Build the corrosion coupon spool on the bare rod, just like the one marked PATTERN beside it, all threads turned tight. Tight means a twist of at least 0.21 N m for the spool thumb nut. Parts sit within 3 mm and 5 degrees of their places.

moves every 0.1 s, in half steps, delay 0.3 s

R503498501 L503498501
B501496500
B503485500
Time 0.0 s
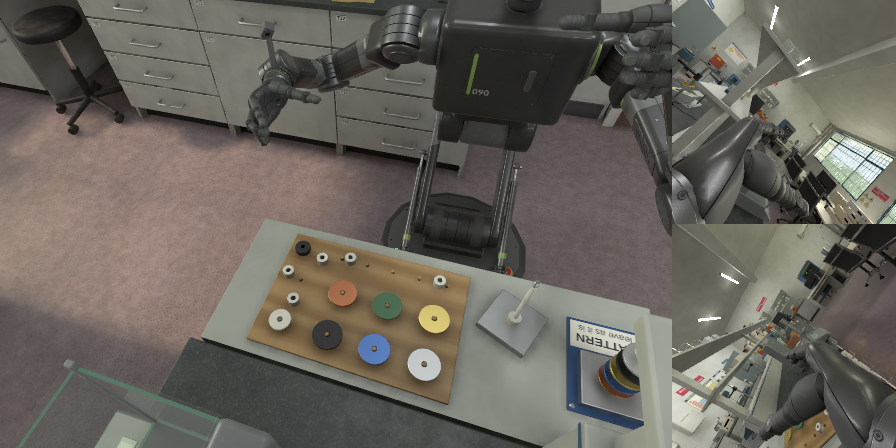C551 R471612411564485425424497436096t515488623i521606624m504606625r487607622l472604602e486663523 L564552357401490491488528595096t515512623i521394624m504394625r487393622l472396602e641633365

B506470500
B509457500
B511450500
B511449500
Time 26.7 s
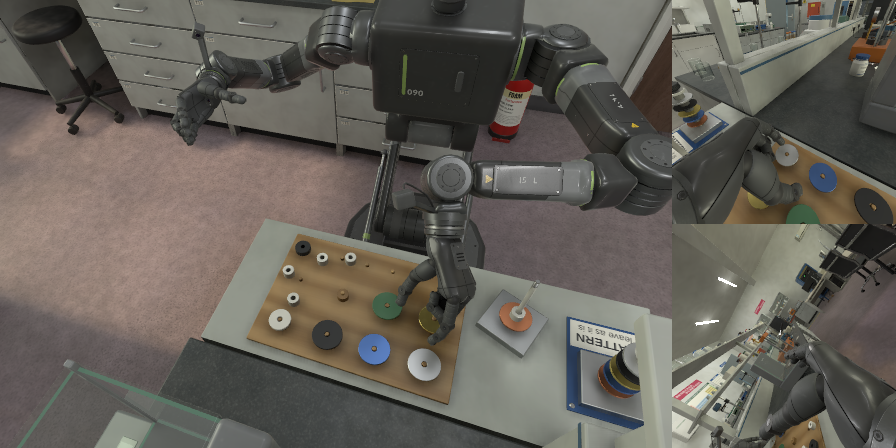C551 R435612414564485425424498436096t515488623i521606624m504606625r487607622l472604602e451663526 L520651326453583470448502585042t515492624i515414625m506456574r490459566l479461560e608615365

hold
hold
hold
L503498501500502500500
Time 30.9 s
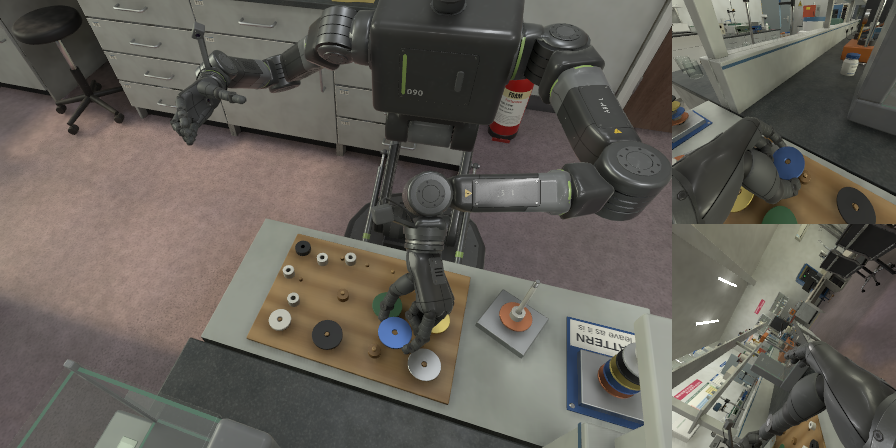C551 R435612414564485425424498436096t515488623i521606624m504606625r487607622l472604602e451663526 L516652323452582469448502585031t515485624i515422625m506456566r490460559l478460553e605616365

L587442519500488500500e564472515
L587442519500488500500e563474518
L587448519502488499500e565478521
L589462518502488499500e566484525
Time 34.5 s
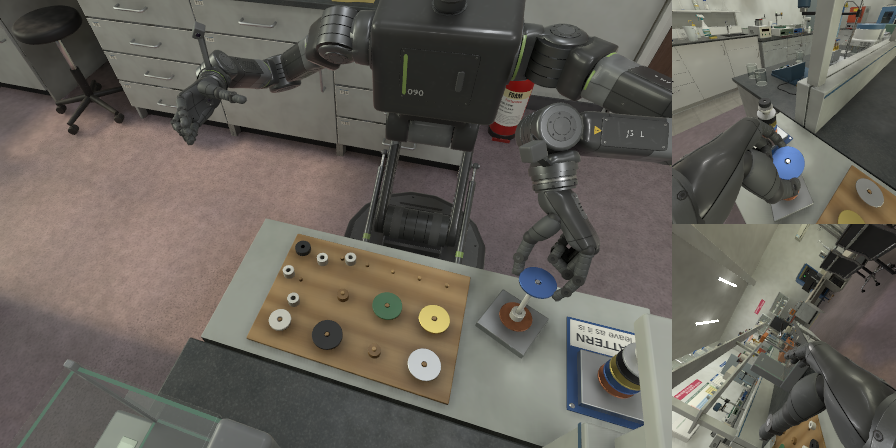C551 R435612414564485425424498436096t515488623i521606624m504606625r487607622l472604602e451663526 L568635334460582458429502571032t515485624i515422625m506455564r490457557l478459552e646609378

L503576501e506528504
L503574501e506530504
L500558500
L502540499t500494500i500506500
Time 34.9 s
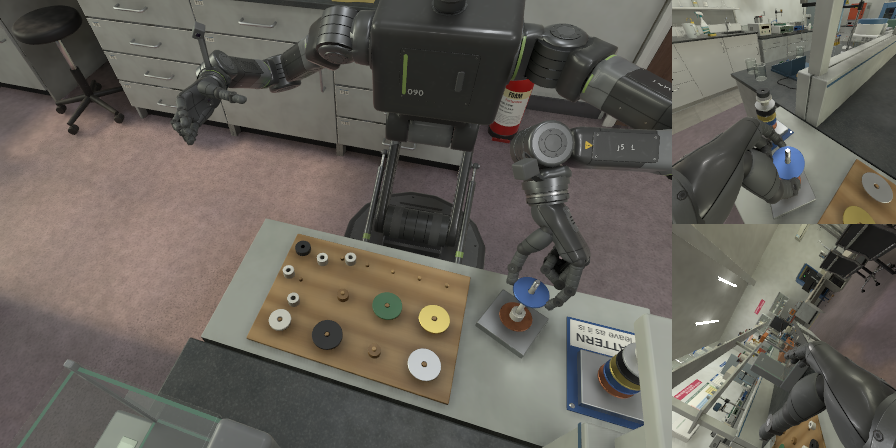C551 R435612414564485425424498436096t515488623i521606624m504606625r487607622l472604602e451663526 L568645334461582459429502571031t515485624i515422625m506455564r490457557l478459552e646613378

L500520500t500498500i500502500
L503508501t500501500i500499500
L501502502t500501500
Lt500502500i500498500
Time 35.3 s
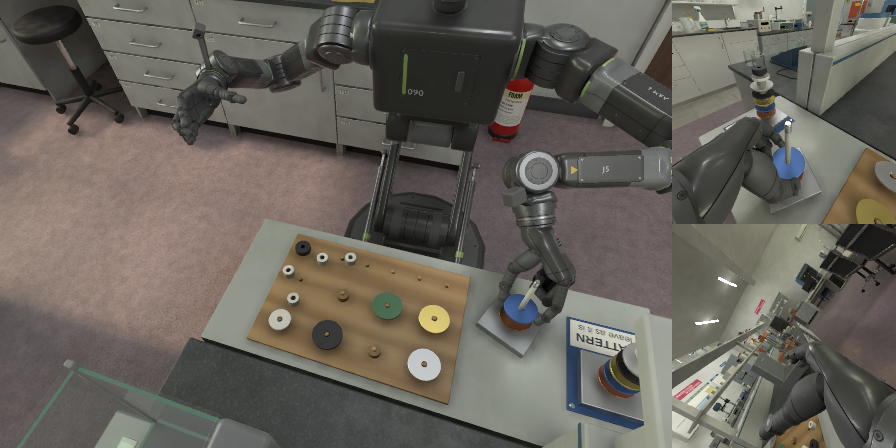C551 R435612414564485425424498436096t515488623i521606624m504606625r487607622l472604602e451663526 L568658334461582459429502571032t515485624i515422625m506455564r490457557l478459552e646619378

Lt500502500i500498500
Lt500505500i500495500m500500502r500501501l500500501
Lt500504500m500501505r500502503l500500503
Lm500500506r500501503l501502505
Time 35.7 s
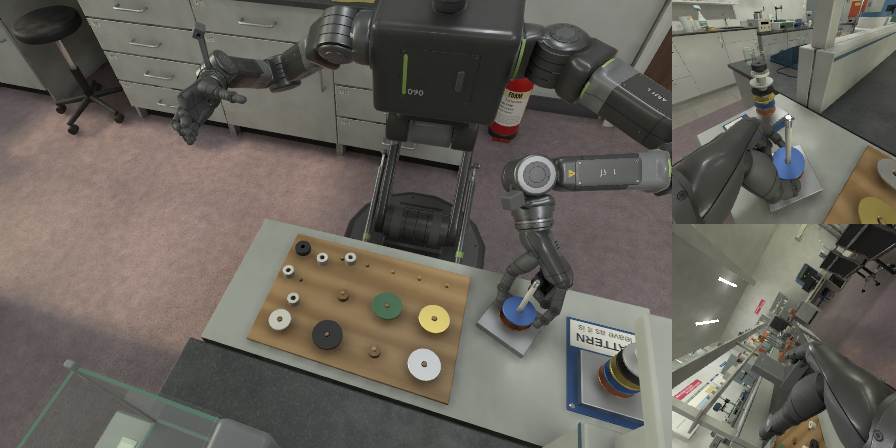C551 R435612414564485425424498436096t515488623i521606624m504606625r487607622l472604602e451663526 L568659334461582459429502571035t515487624i515420625m506455564r490457557l478459552e646619378

Lm500500506r500503504
L500500500m500501505r500502504l500500502
Ll500500502
Lr500500502
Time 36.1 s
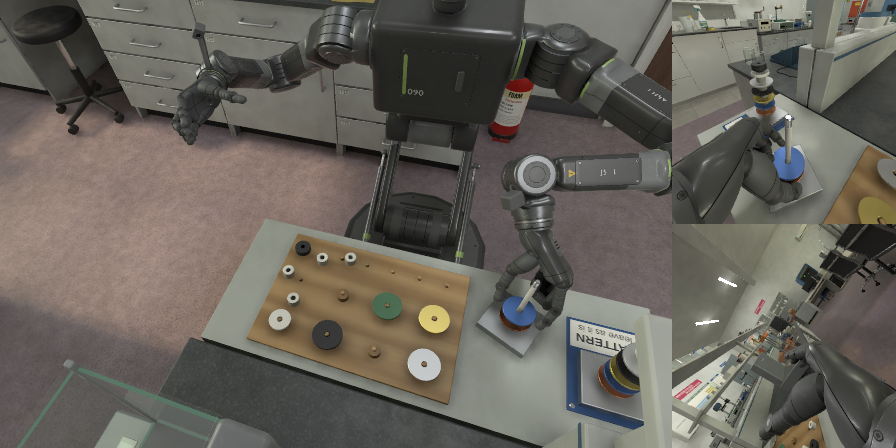C551 R435612414564485425424498436096t515488623i521606624m504606625r487607622l472604602e451663526 L568659334461582459429502571041t515491624i515416625m506456569r490459560l478460556e646619378

Lm500500501r500500502
Ll500500501
Lr500499501
L502490499t500494500i500505500r500499501
L502472499t500489500i500511500
L500444500t500488500i500512500
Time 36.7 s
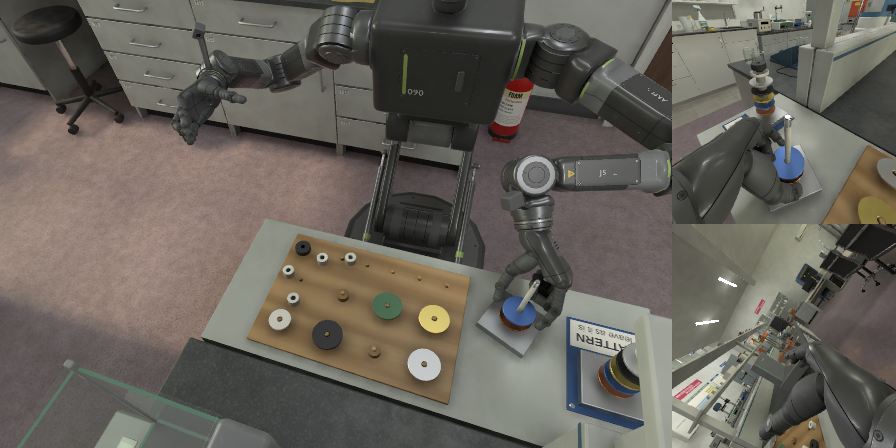C551 R435612414564485425424498436096t515488623i521606624m504606625r487607622l472604602e451663526 L567659334461582459429502571041t515492624i515416625m506457574r490461565l478461559e646619378

L500416500t500498500i500501500e499460496
L501396502t500496499i500504499m500500499r500500499l501500499e499448496
L501386502t500501500i500503500m499500500r499500500l501501500e497446497
L484398509500504500500t500497500e484454492
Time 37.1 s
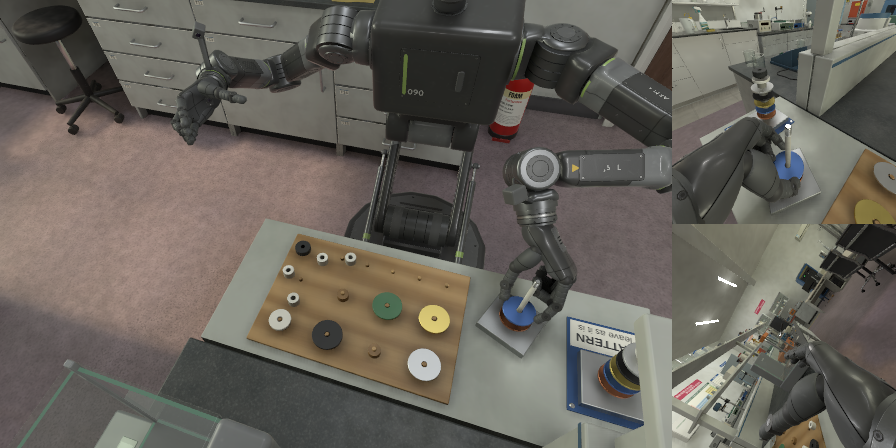C551 R435612414564485425424498436096t515488623i521606624m504606625r487607622l472604602e451663526 L567653334461582459429502571026t515482624i515425626m506457574r490460566l478460559e646617378

L454426525500512500500t500500501i500499500m500500501r500500501l500500501e465464482
L427462538500520500500t500495499i500504499m501500500r500499500l500500499e446478474
L413498546501524497500t500498500i500501500l500500501e440492470
L409528547501526497500t500497500i500502500l501500500e432506471
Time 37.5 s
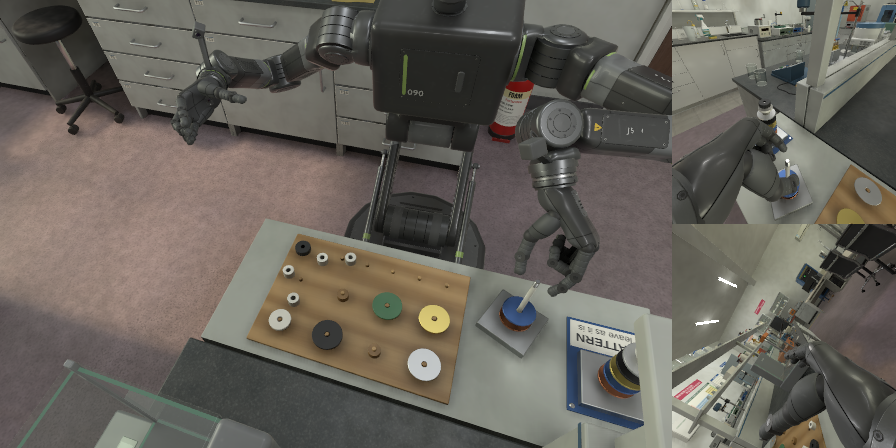C551 R436612414564485425424497436096t515488623i521606624m504606625r487607622l472604602e451663526 L566632334460582459430502572023t515481624i515428625m506457574r490460566l479461559e645607377

L410544549502526499500t500494499i500505499m500500498r500500498l500500498e433516473
L412552549500524500500t500499500i500501500m499500500r500501500l500499500e434524475
L414554548500526500500t500501500i500498500m499500501l500500501e432524480
L413554546500526500500e430524483
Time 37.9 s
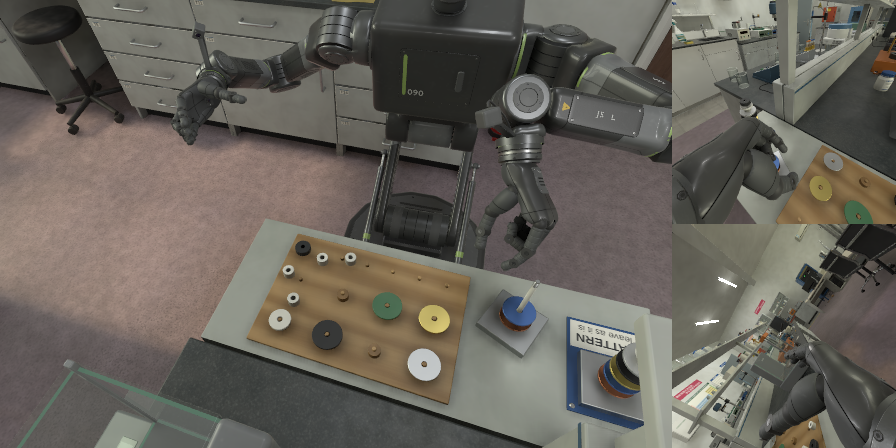C551 R435612414564485425424498436096t515488623i521606624m504606625r487607622l472604602e451663526 L549630344456583466442502582019t515477624i515429625m507457574r490459566l479461560e632605371

L415552545502526499500e430526487
L415552545502524499500e429528490
L414552548500526500500e429528494
L419552546500524500500e432528497
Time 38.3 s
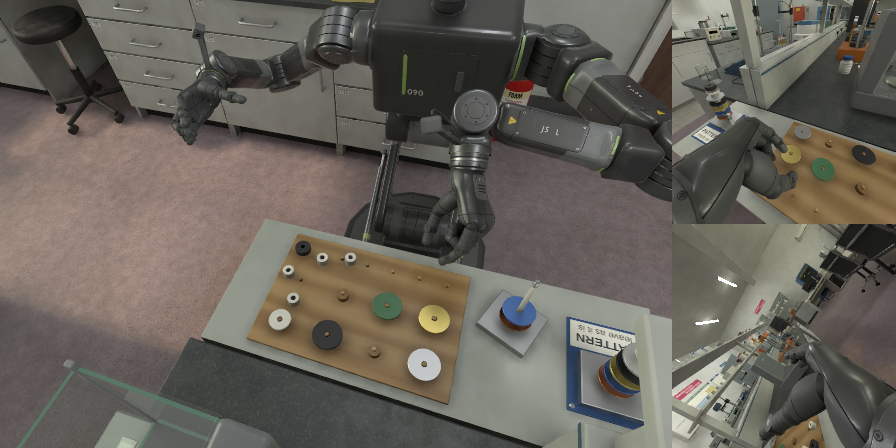C551 R435612414564485425424498436096t515488623i521606624m504606625r487607622l472604602e451663526 L530641354451583475458502591018t515476624i516430625m506457574r490460566l479461560e618609367

L426546541500522500500e437526499
L442534532500518500500
L463522521500512500500
L482508509501506502500
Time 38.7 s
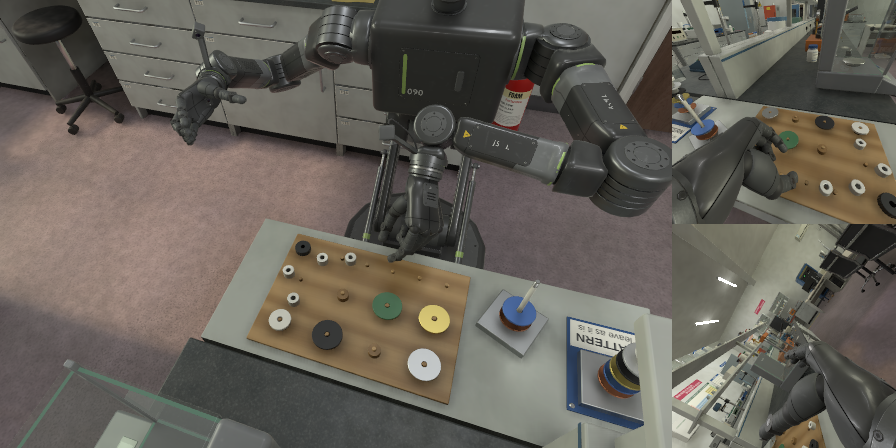C551 R435612414564485425424498436096t515488623i521606624m504606625r487607622l472604602e451662526 L512652364448584485475502597019t515477624i516429625m506457574r490460566l479461560e603615365

L495502504
L501500502
hold
hold
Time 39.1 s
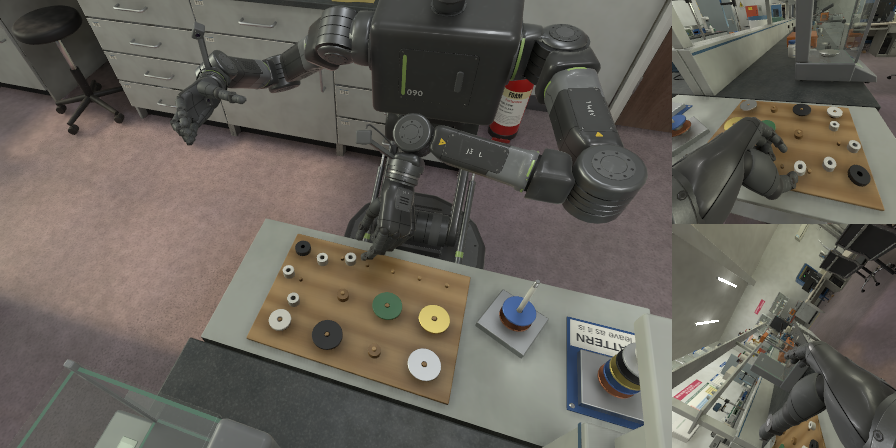C551 R435612414564485425424498436096t515488623i521606624m504606625r487607622l472604602e451663526 L503658369447584490484502599019t515477624i516429625m506457574r490460566l479461560e596619366

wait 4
L493506499
L483514496
L477524496499500498500
L479528496t500498500i500501500
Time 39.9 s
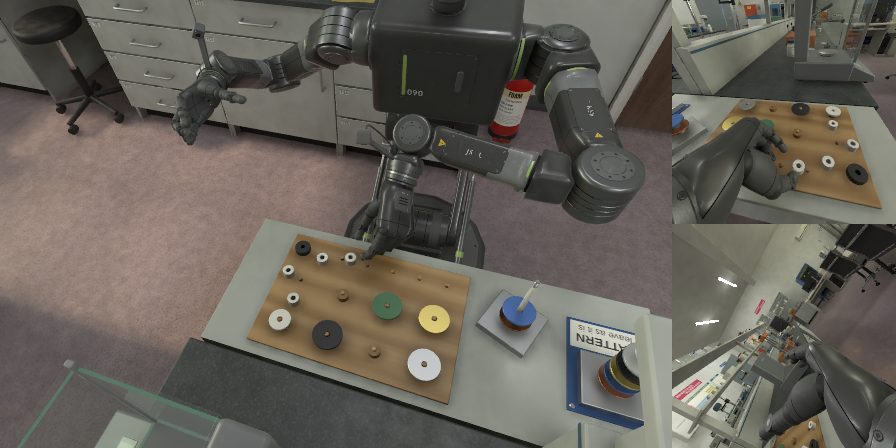C551 R435612414564485425424498436096t515488623i521606624m504606625r487607622l472604602e451663526 L502658369446584490484502599019t515477624i516429625m506457574r490460566l479461560e596619366

L486528497500500500500t500493500i500506500e486512503
L496524500t500491500i500510500e493508503
L502514499t500499500i500501500r500499500
Lt500494499i500505499m500500498r500499499l500500498
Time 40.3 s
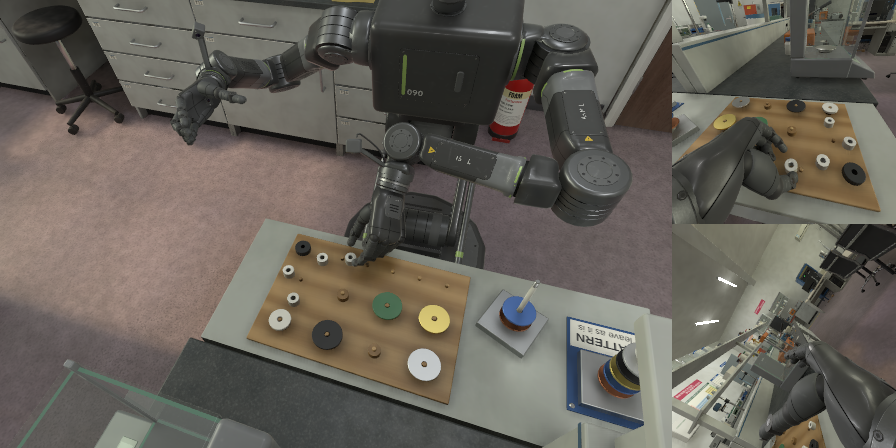C551 R435612414564485425424498436096t515488623i521606624m504606625r487607622l472604602e451663526 L498663368447584490484502599018t515476624i516429625m506457574r490460566l479461560e592622366

Lt500500499i500501500m500499500r500499500l500500499
Lt500495499i500506499m500500499r500500499
Lt501492498i501509498m500500497r500500497l501499498
Lt501491498i501510497
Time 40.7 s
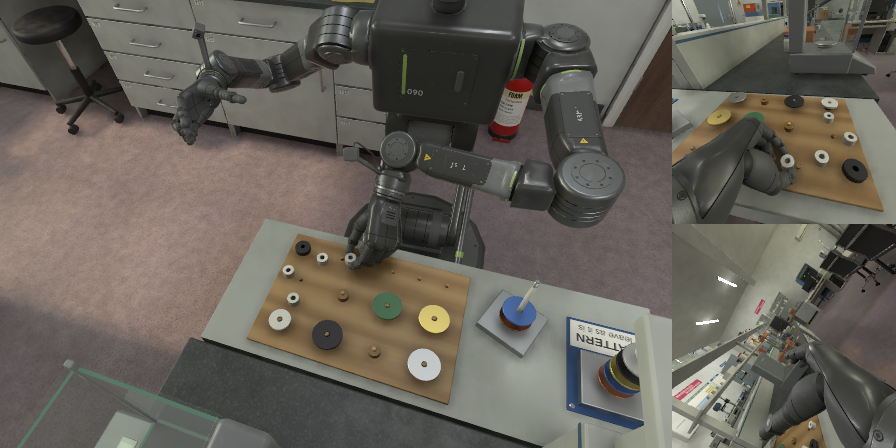C551 R435612414564485425424498436096t515488623i521606624m504606625r487607622l472604602e451662526 L497667368447584490484502599009t515470624i516435625m506457574r490460566l479461559e591623367

Lt501491498m500500497r500500497l501499497
Lm500500497r500500497
Lt501490498m500500497l500500498
L501490502i501509498m500500497r500500497l500500498
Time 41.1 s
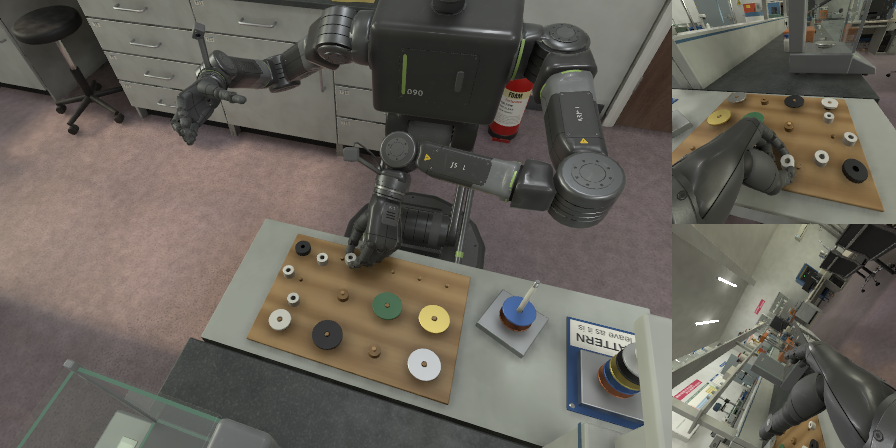C551 R435612414564485425424498436096t515488623i521606624m504606625r487607622l472604602e451662526 L497666368447584490484502599006t515469624i516438625m506457571r490459563l479460557e591623367

L501476502
L513458495500496500500t501491497m500500497r500499497l500499498
L536444483500490500500
L562438473500486500500e545464493
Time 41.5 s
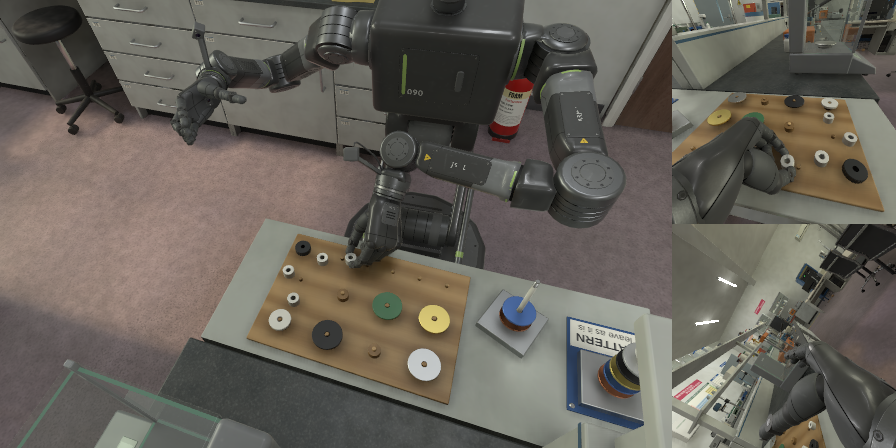C551 R435612414564485425424498436096t515488623i521606624m504606625r487607622l472604602e451663526 L497666368447584490484502599006t515468624i515437625m506456567r490460560l479460554e591623367

L576444465500482500500i502510497m500499498r500499499l500499498e560464493
L586448461500480500500e566470497
L588450460500478500500e567474501
L585452459500478500500r499499499e566474504
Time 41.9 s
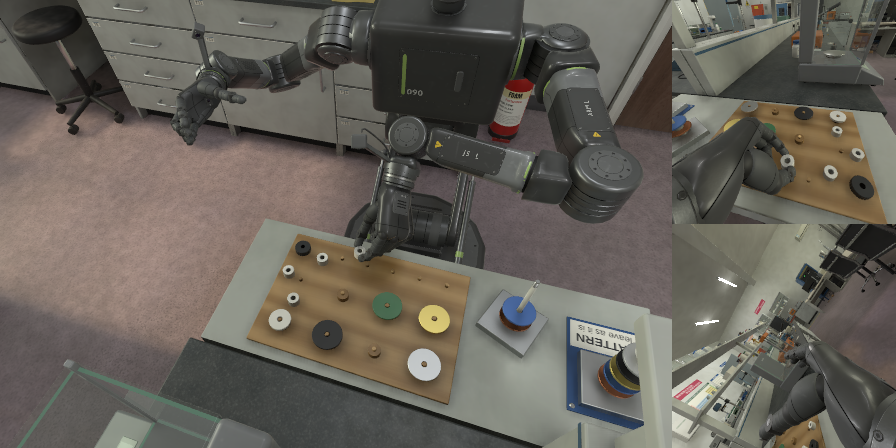C551 R435612414564485425424498436096t515488623i521606624m504606625r487607622l472604602e451663526 L504656365448584487478502598006t515468624i515437625m506456564r490459557l478459552e596617366

L585452459500478500500e566474508
L588452460500478500500e569476511
L588452460500478500500e566478514
L587452459500478500500e563476518
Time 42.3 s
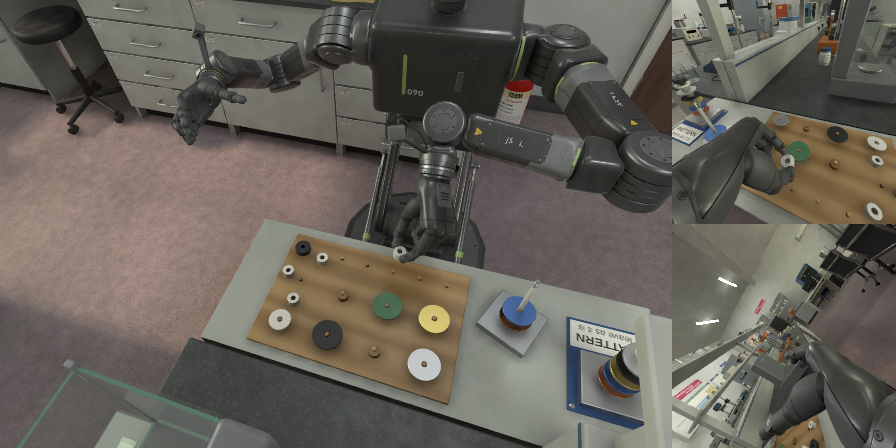C551 R435612414564485425424498436096t515488623i521606624m504606625r487607622l472604602e451663526 L521646356450584479464502593007t515468624i516438625m506455563r490458556l478458551e610612366

L585452459500478500500
L585452459500478500500
L589458460500476500500
L586470461500478500500
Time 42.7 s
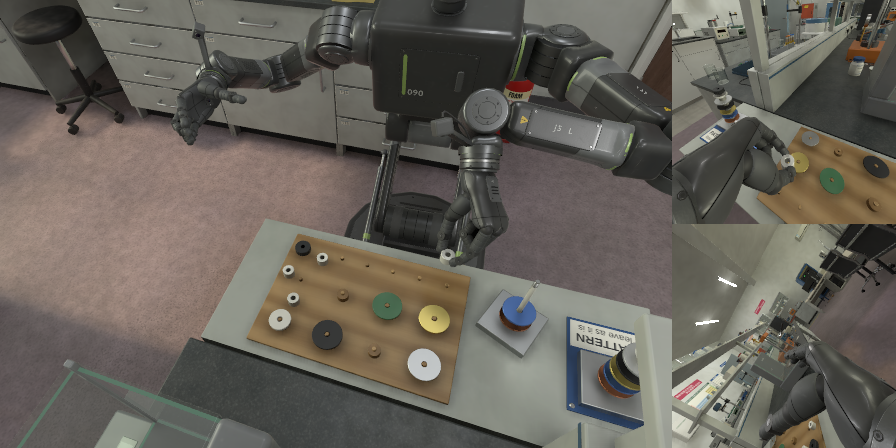C551 R435612414564485425424498436096t515488623i521606624m504606625r487607622l472604602e451663526 L539636347454584472450501587007t515468624i516438625m506455563r490457556l478458551e625607369

L581490461500478500500e551498525
L566506467499482498500e541502520
L547512477499488498500
L526510490500494500500
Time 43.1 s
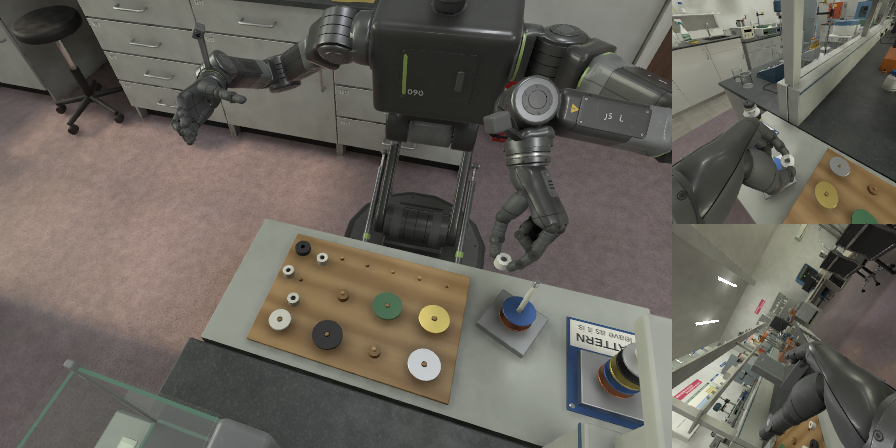C551 R435612414564485425424498436096t515488623i521606624m504606625r487607622l472604602e451663526 L557628339459584465437501577007t515468624i516438625m506455563r490457556l478458551e637605373

L511504496
hold
hold
hold
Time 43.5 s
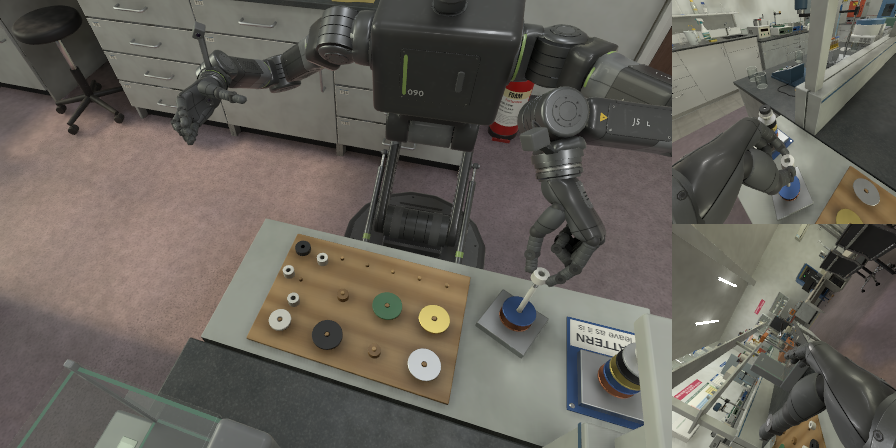C551 R435612414564485425424498436096t515488623i521606624m504606625r487607622l472604602e451663526 L567630334462584461430502571007t515468624i516438625m506455563r490457556l478458551e644606377

L501500502
L500502504
hold
L501502502
L502504499
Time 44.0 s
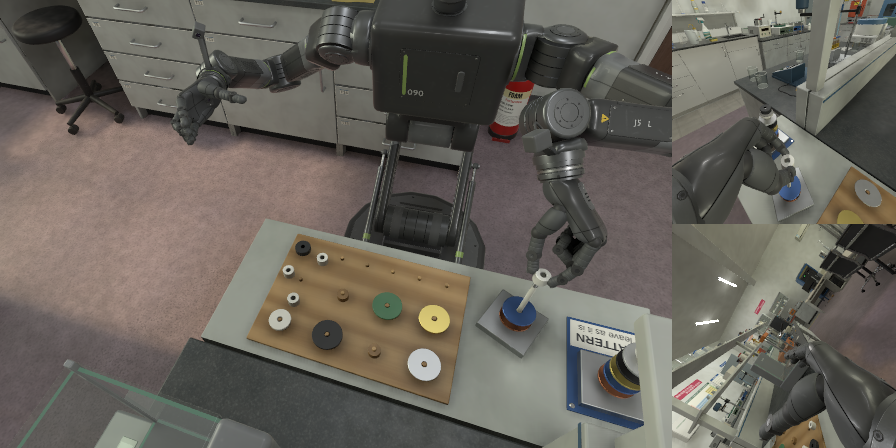C551 R435612414564485425424498436096t515488623i521606624m504606625r487607622l472604602e451663526 L567630334462584461430501571007t515468624i516438625m506455563r490457556l478458551e644606377

L502506499
L502508499
L500510500
L500508500
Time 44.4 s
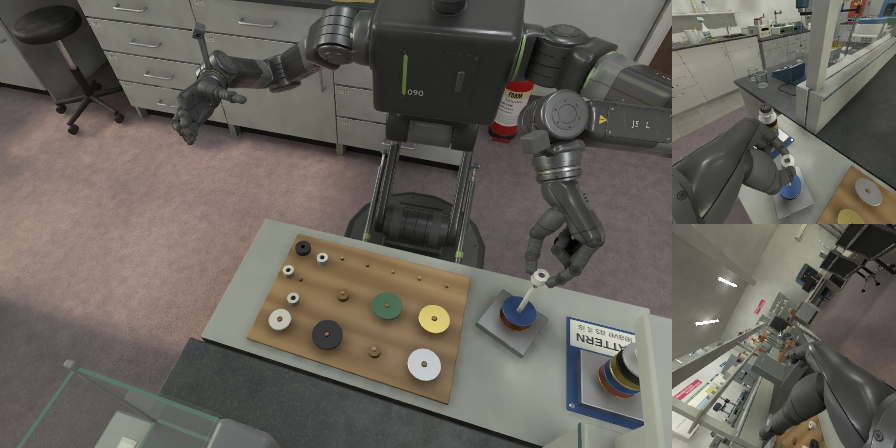C551 R435612414564485425424498436096t515488623i521606624m504606625r487607622l472604602e451663526 L567631334462584461430501571007t515468624i516438625m506455563r490457556l478458551e644606377

hold
hold
hold
L503510501
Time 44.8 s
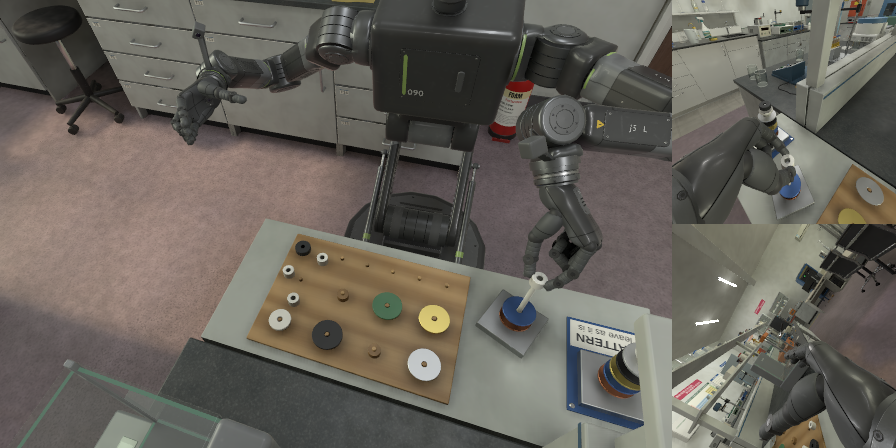C551 R435612414564485425424498436096t515488623i521606624m504606625r487607622l472604602e451663526 L567633334462584461430502571007t515468624i516438625m506455563r490457556l478458551e644607377

L503526501
L502548499
L502564499e501524502
L501572502
L503568501
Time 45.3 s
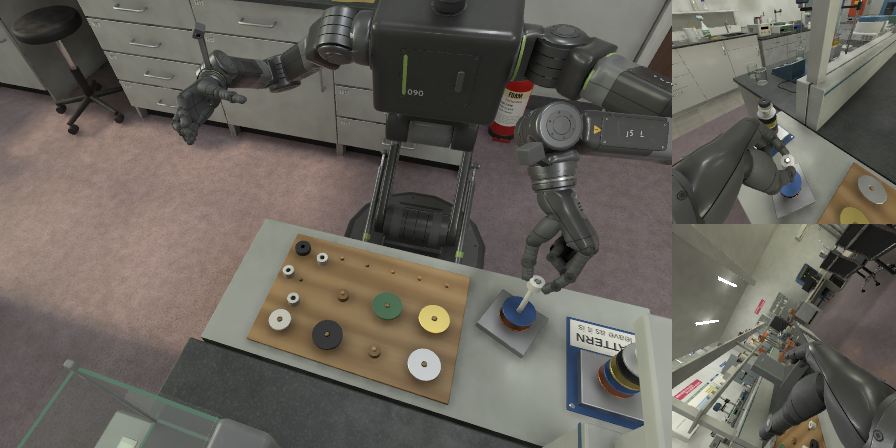C551 R435612414564485425424498436096t515488623i521606624m504606625r487607622l472604602e451663526 L567636334462584461430502571007t515468624i516438625m506455563r490457556l478458551e644609377

L502554499
L502538499t501493499i501507498
L500520500t500498499i500502499
L501510502t500501500i500499500
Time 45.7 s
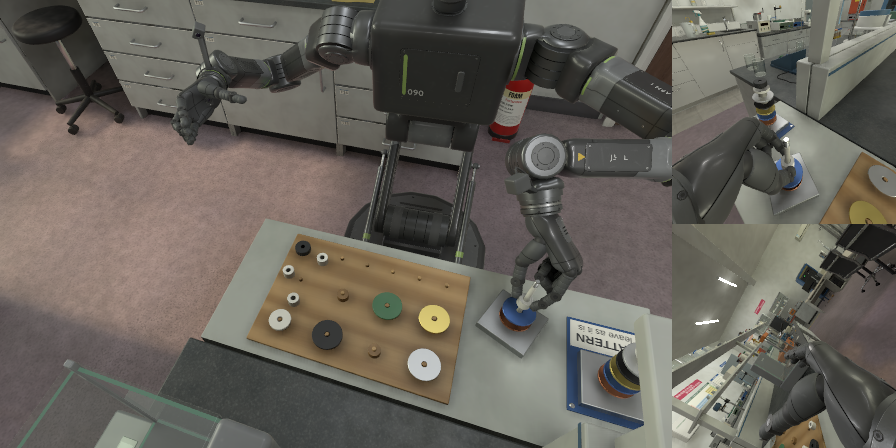C551 R435612414564485425424498436096t515488623i521606624m504606625r487607622l472604602e451663526 L567651334462584461430501571007t515468624i516438625m506455563r490457556l478458551e645615377

Li500499500
Lt500502500i500498500
Lt500502500i500498500
Lt500503500i500497500
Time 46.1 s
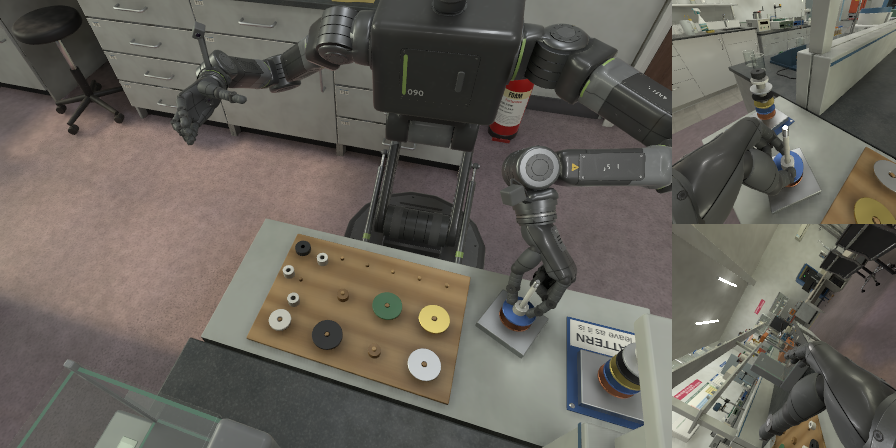C551 R435612414564485425424498436096t515488623i521606624m504606625r487607622l472604602e451663526 L567655334462584461430502571009t515470624i516436625m506455563r490457556l478458551e645618378

Lt500503500i500497500m500501504r500502502l500501501
L502490499t500506500i499495500m500500506r500502506l501502505
L502474499t500511500i499490500m500500506r500500505l500502504
L502446499t500515500i499486500m500500506r500500503l501502504e499470498
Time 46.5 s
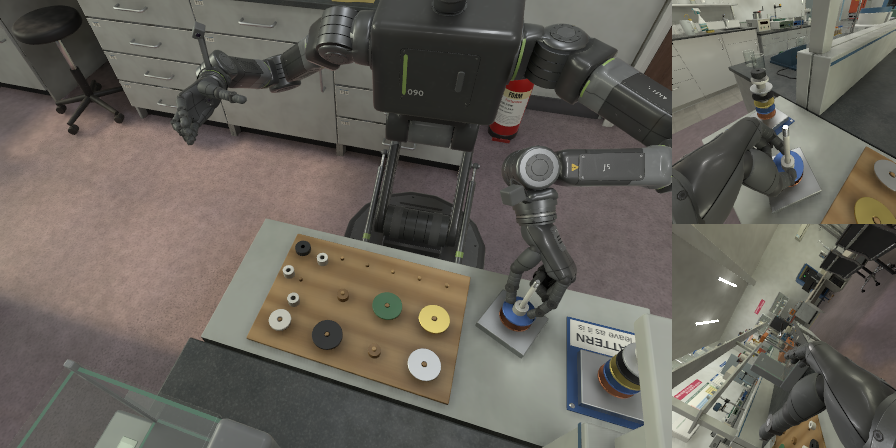C551 R435612414564485425424498436096t515488623i521606624m504606625r487607622l472604602e451663526 L567655334462584461430501571013t515472624i516433625m506455563r490457556l478458551e645618378

L500418500t500514500i500486500m500501505r500500502l501501504e497456497
L498398501r500500502l501500504
L494388502m500500502r500500502
L472410505501502497500r500500502l500500502
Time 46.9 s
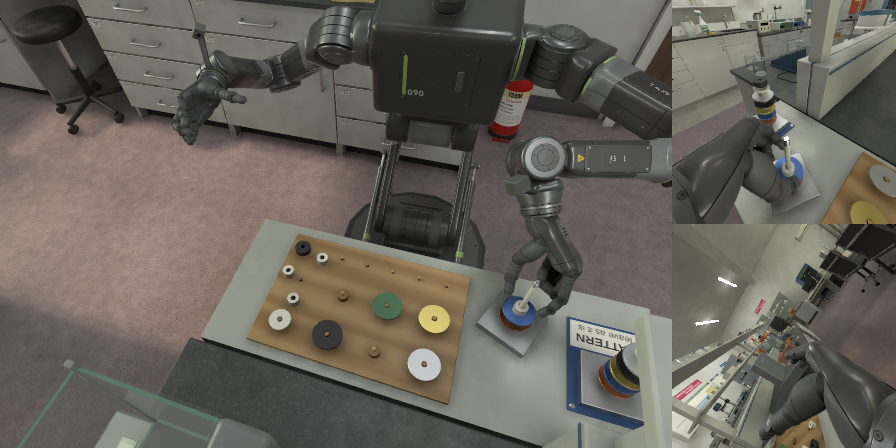C551 R435612414564485425424498436096t515488623i521606624m504606625r487607622l472604602e451663526 L567648334462584461430501571032t515485624i515421625m506456571r490459561l478461556e645615377

L432452508501508497500r500500502e436468470
L411502508501512497500e428490466
L414548507502512499500r500501501e437514472
L431578506502512499500
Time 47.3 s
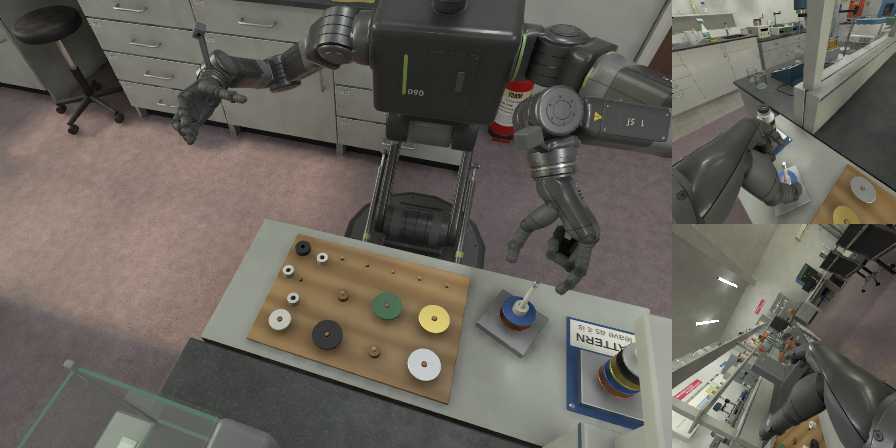C551 R436612414564485425424497436096t515488623i521606624m504606625r487607622l472604602e451663526 L563628334463585462430502572041t515492624i515414625m506456574r490459564l479461559e642606376

L443596508500512500500
L453594506500512500500
L461586505502510499500e471540492
L469568504500508500500e479528496
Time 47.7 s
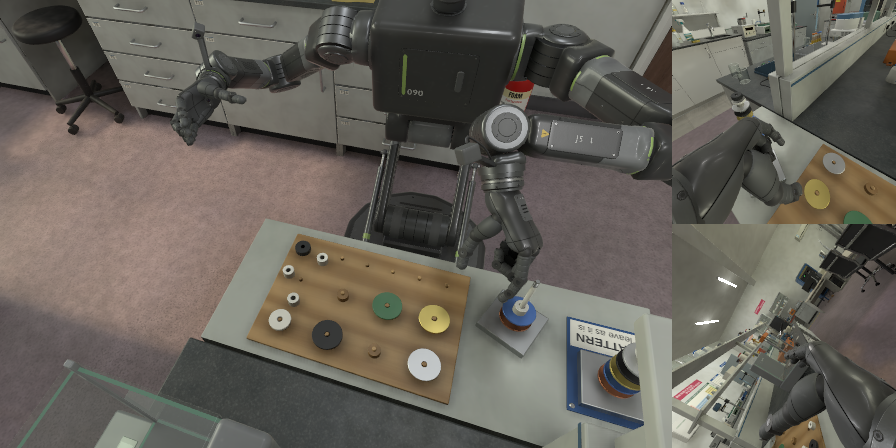C551 R435612414564485425424498436096t515488623i521606624m504606625r487607622l472604602e451663526 L546639336461586466437502578041t515492624i515414625m506456574r490460566l479461560e628607369

L480544504500506500500
L490524502500504500500
hold
hold
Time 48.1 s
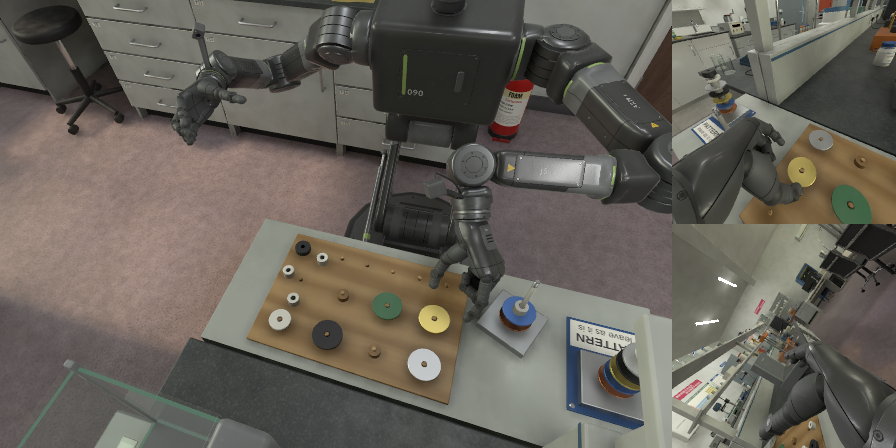C551 R435612414564485425424498436096t515488623i521606624m504606625r487607622l472604602e451663526 L538656337459586469443502582041t515492624i515414625m506456574r490460566l479461560e622616368

hold
hold
hold
L504498500
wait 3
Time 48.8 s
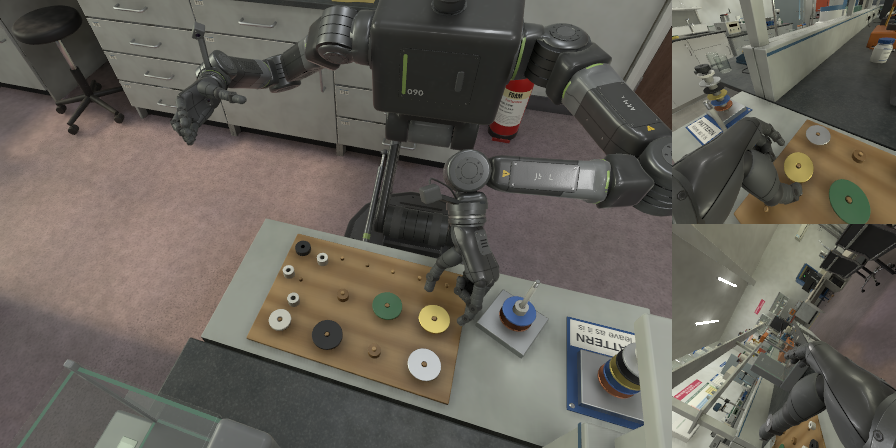C551 R435612414564485425424498436096t515488623i521606624m504606625r487607622l472604602e451663526 L537658337459586470444502582041t515492624i515414625m506456574r490460566l479461560e621617368

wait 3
L494504496
L487514490
L481526486
L484532487t500496500i500503500
L491530493t500491500i500509500
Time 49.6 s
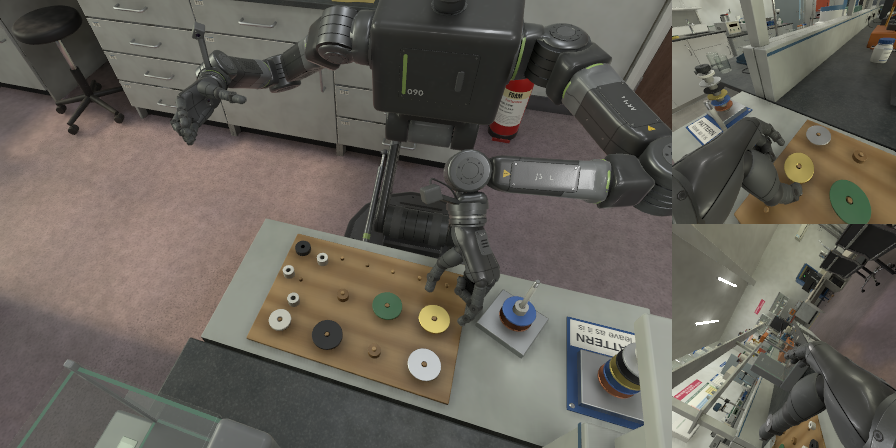C551 R435612414564485425424498436096t515488623i521606624m504606625r487607622l472604602e451663526 L537658337459586470443502582041t515492624i515414625m506456574r490460566l479461560e620618367

L497524497t500497500i500503500
L502514499t500494500i500506500m500500498r500500498l500500498
Lt500501500i500501500m500500501r500500501l501500500
Lt500496500i500506500m500500499r500500499l500500499
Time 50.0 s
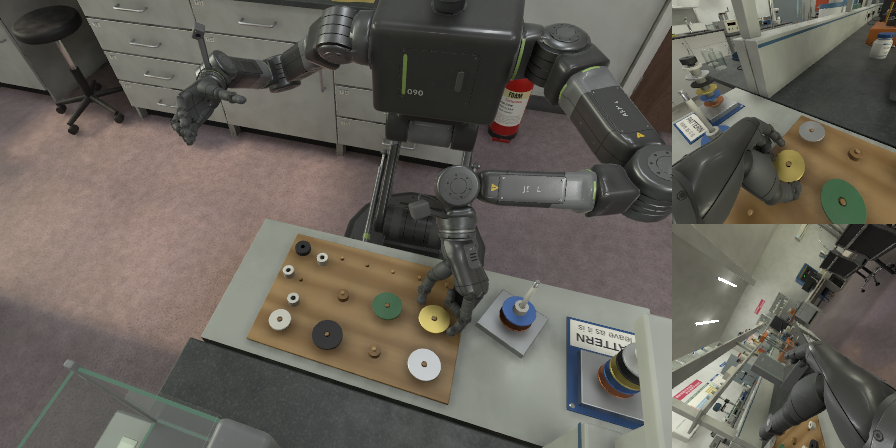C551 R435612414564485425424498436096t515488623i521606624m504606625r487607622l472604602e451663526 L533664335459586470444502583036t515488624i515418625m506456574r490460566l479461560e617621367

Lt500494500i500507500m500500497r500500497l501500497
Lt500492499i500508499r500500497l501500497
Lt501492499i501508499m500500497r500500497
Lt500492499m500500497r500500497l500500498
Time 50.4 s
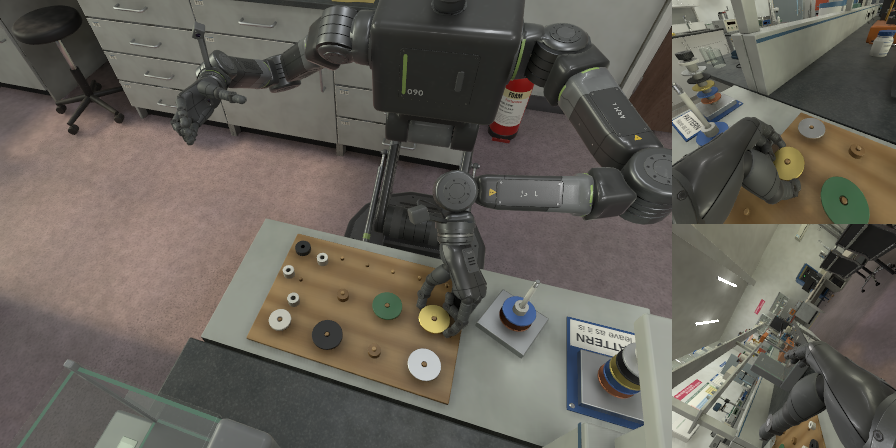C551 R435612414564485425424498436096t515488623i521606624m504606625r487607622l472604602e451663526 L533666334459586470444502583033t515486624i515421625m506456574r490460565l479461559e617622367

Lm500500497l500500498
Lm500500497r500499497l500499498
L502490499
L502476499m500499498l500499498
L509454501500498500500e506472498
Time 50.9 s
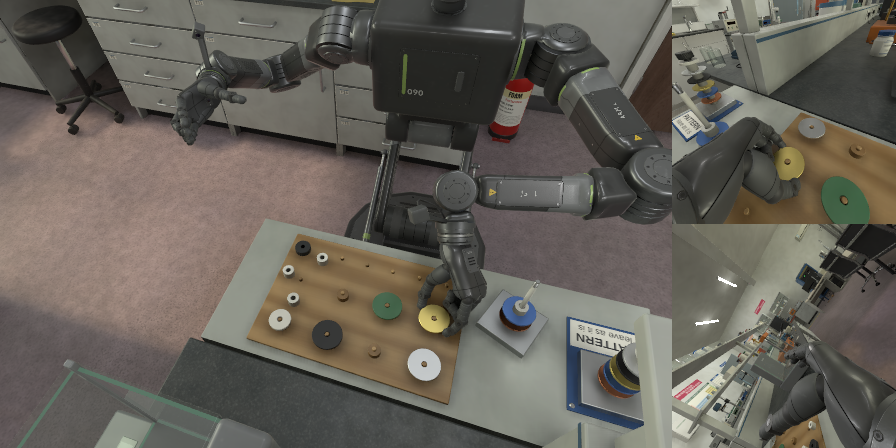C551 R435612414564485425424498436096t515488623i521606624m504606625r487607622l472604602e451663526 L533666334459586470444502583031t515486624i515422625m506456568r490460560l479461555e617622367

L522430500500496500500m500499498r500499499l500499499e514458498
L537414500500494500500e527454502
L550410501500492500500e535456507
L556408501500490500500e539456510
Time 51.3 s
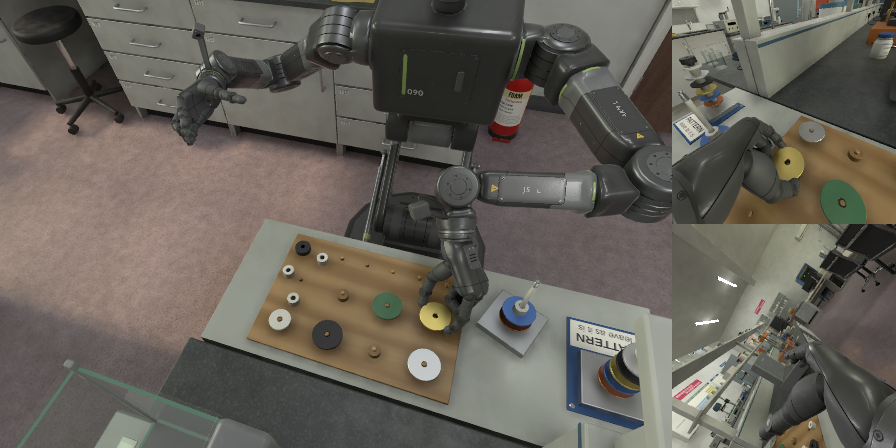C551 R435612414564485425424498436096t515488623i521606624m504606625r487607622l472604602e451663526 L534662334459586470443502582032t515486624i515422625m506455565r490459558l478460553e617620367

L558410500500490500500e539456512
L562418499500490500500e540464514
L568428498500490500500e549466519
L575454498500488500500
